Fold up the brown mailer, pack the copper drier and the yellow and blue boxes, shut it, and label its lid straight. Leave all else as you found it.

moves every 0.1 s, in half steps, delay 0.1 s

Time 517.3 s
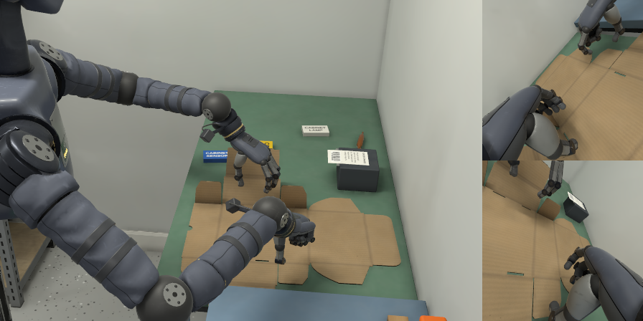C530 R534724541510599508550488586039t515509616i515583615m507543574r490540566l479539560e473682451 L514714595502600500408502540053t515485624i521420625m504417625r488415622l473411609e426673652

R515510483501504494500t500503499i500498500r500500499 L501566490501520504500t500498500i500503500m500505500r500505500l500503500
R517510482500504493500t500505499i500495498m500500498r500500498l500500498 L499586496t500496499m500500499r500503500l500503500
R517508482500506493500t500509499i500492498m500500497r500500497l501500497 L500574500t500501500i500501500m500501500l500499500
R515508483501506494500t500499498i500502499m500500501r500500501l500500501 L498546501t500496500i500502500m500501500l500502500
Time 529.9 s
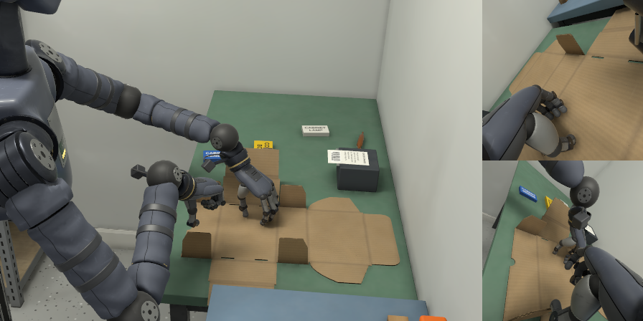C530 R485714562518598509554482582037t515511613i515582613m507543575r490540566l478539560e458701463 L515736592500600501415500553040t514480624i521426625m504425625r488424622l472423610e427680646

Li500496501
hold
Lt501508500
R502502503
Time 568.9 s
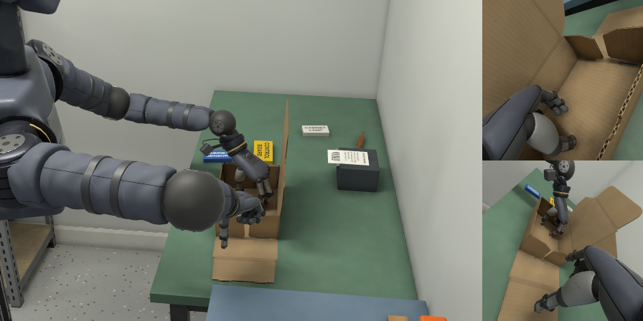C530 R504711544516598512535483592064t526497626i515607623m506544580r490540574l477539569e488627448 L513736611500600501416499554042t515481625i523426626m506423626r490460566l479461560e419683649

Rt493493498m500500495r500500494l502500495
Rt494501500i500498501r500501495l501500497 Li501490500
R509510499501502502500t495510501i500491502 Lm501500500
R514520496500506500500t498512501i500489501l500500499
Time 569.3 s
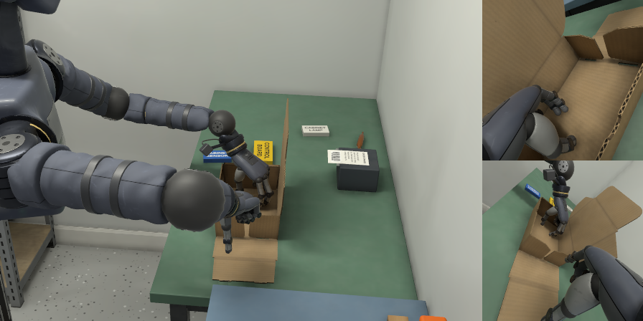C530 R504711544516598512535482592070t516490624i515605624m506544575r490540567l479539560e488627448 L513736611501600500416500554043t515482624i524425625m506423625r490460566l479461560e418683649

R514526493498508501500t500511500i500487500
R514528493498508501500t500509496i500489493 Lt500496500i500500501m500502500r500500499
R516526494500510500500t500510490i500487486 Lt500491499i499504500m499504499r500500497l500500498
R514526493501510502500t501512483i501488484 Lt500488499i499506500m499505499
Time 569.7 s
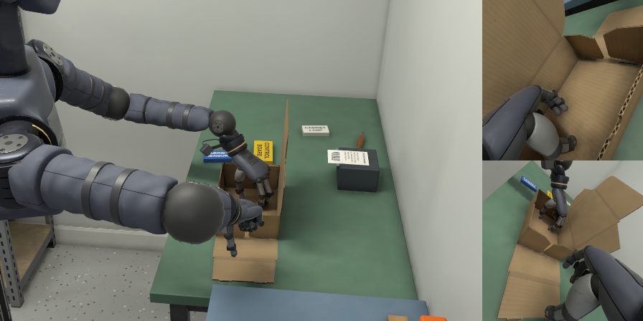C530 R506716542517598511540483590046t515505623i515587622m506544574r490540566l479539559e488631447 L513736611500600501416500554044t516482624i524424625m507424625r490460566l479461560e418683649

R514526493501508502500t501509486i501491489 Lr500500497l501500497
R514528493500508500500t500504492i500497495 Lt500489499r500500497
R514526496500508500500t500504496i500498498 Lt500490499i500504500r500500497l501499497
R514526496498508501500t500503499i500498499m500500499 Lt500493500i500503500m500499501r500500497
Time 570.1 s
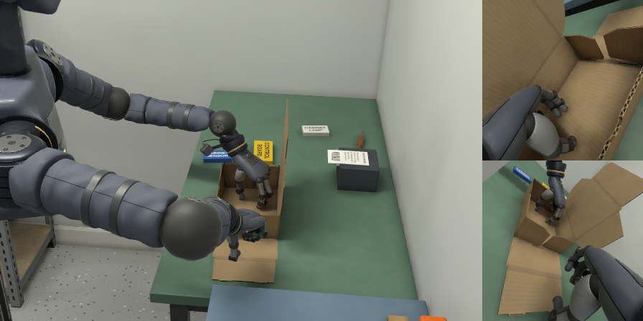C530 R508721540517598511546482587030t516515608i516576608m506544574r490540566l479539559e487637445 L513736611500600501416500554042t515483624i524425625m506428624r490460562l479461556e419683649

R514526493498508501500t500500499i500499500m500499500 Lt500494500i500502500m500498501l500500498
R514526493500508500500t500501500 Lt500495500i500501500r500499499l500499499
R513526494500508500500 Lt500496500
R513526494500508500500 Lm500499500r500499501l500500501
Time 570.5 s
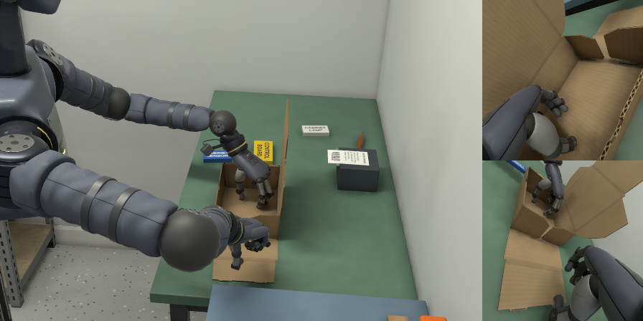C530 R510726538518598509551482584027t516517607i516575608m506543574r490540566l479539559e486642444 L513736611500600501416500554043t515483624i524425625m506426625r490460560l479460554e419683649

R512520497500506500500m500501500 Lt500497500r500500502l500501502
Lr500500503l500501503
Lt500496500
Lt500495499
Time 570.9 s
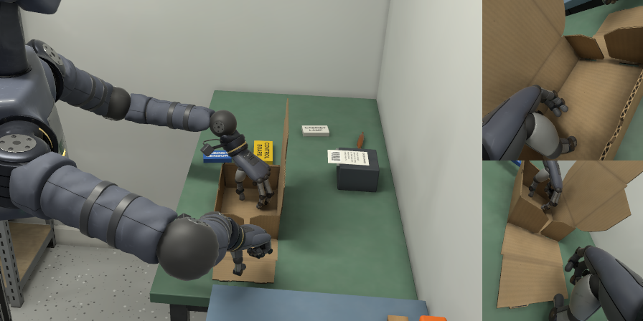C530 R512729537518598509554482582026t516518607i516575608m506544574r490540566l479539559e485646444 L513736611500600501416500554043t515484624i524426625m506426625r490460562l479460556e419683649

Lt500493499i500502500m500501500r500500499l500500499
R503522498e501508504
R501546494 Lt500491500r500499498l500499498
R502550496 Lt500490499i500503500m500502499r500499497l501499498
R503538501 Ll501499498
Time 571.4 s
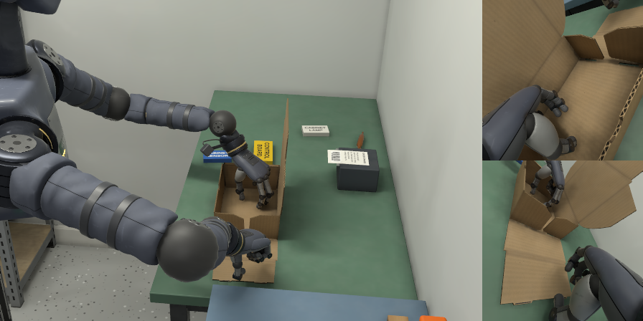C530 R511733536518598509554482582026t516518607i516575608m506544574r490540566l479539559e485648444 L513736611500600501416500554043t515483624i524425625m506426625r490459562l478460556e419683649

R505530504 Lt500492499m500501500r499499497l500499498
R503528505 Li500502500m500499500
R504520507 Lt500493500r500500499l500500499
R503512512 Lm500499500r500500501l501501500
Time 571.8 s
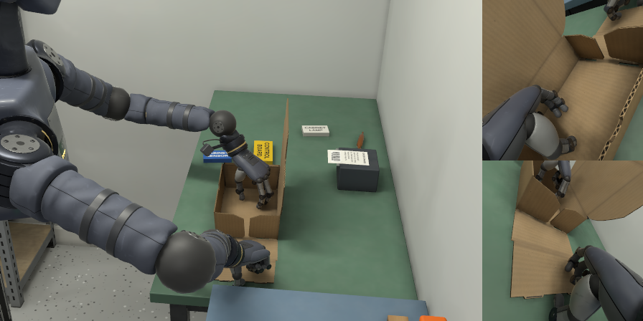C530 R511740536519598509554482582026t516519606i516575608m506544574r490540566l479539559e484654445 L513736611500600501416500553042t515483624i524425625m506428624r490458558l478459553e419683649

R507512517 Ll501501501
R506512520 Lt500493499
R506506520 Li500503500
R506496520t504501500
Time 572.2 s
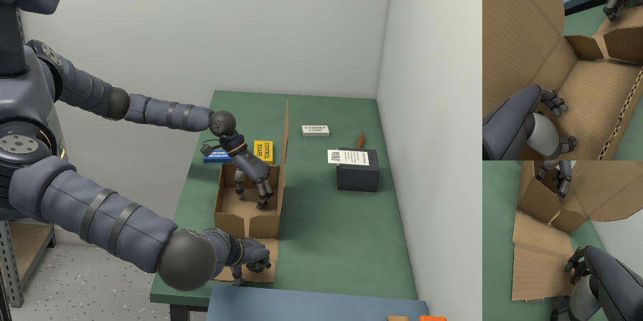C530 R511739537518598508554483582028t514517607i516575608m506544574r490540566l479539559e485653446 L513736611500600501415500553042t515483624i523425625m506427624r490458559l479459554e419683649

R507478522t505502500 L495536503m500501500
R507458524t505504498e511468509 Lt501490499i500503500r500500499l500500499
R504444531t506505497 Lt501489499m500502500r500499498l500499498
R503442537t506506497 Lt502492500m500501500
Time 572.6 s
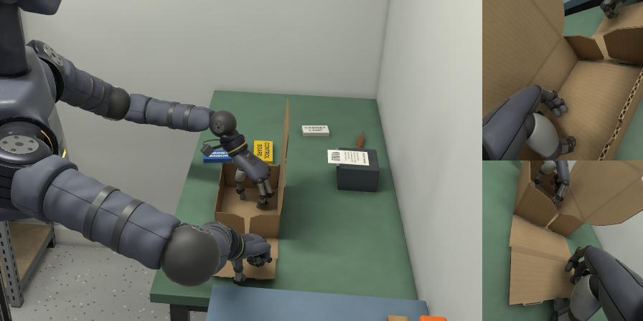C530 R512735539518598508554483582030t514514609i516575608m506544574r490540566l479539559e486650447 L513736611501600501415500553040t513482623i523427624m506427624r490458559l479459554e419683649

R503442541t506506497 L493534500t502495501i500500501m500499501
R505444547t506505497 Lt502497501i501500501l500500501
R507444553t502502499 Lt502498501i501499501r500501502l501501502
R508444555t498498501e518454548 Lt502499500m500499500r500501503l501501503
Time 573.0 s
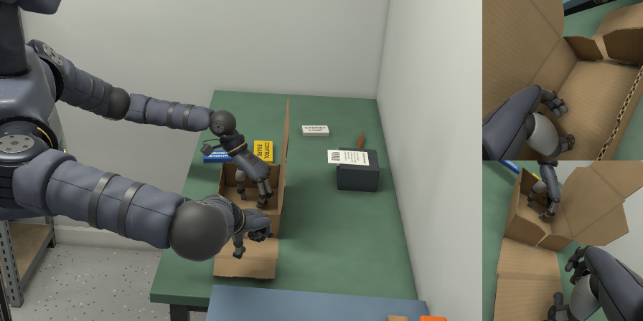C530 R512722547518598509553482583024t519521605i516575608m506544574r490540566l479539559e489641451 L513736612500600501415500553037t513479624i523427625m506427625r490457558l478459552e419683649

R507450560t497497502 Lt501500500m500498500r500501503
R509454568t497498501 Lr500501503l500501502
R509462575 L493536500t501500500l500501502
R510472580e511476577 Lr500501502l500501502
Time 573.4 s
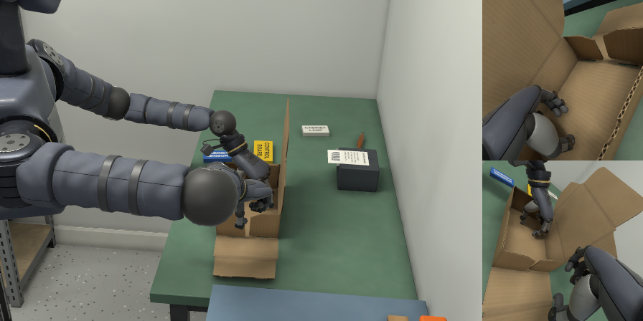C530 R513711559518598509554482582026t517519606i516575608m506544574r490540566l479539559e493632462 L513736612501600501415500553038t514480624i523428625m506426625r490459561l479460555e419683649

R509484583 Li500498500r500500502
R508492581 Lt501500501l500500501
R506498534 Ll500500501
R502498467 Lr500500501
